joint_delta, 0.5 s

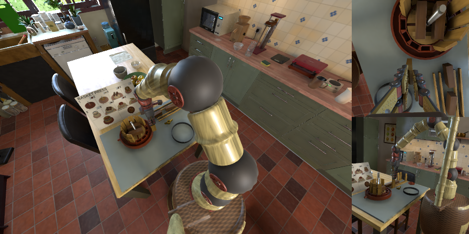R joints -20 8 27 100 0 45 -77, 519 178 203, 0 0 -100, 99 13 0, 9. Torso joints 356. Base. Camera 45 170 911, 53 -19 -82, -33 -94 0

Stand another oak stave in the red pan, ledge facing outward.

R378530491463511518639491 B500500500
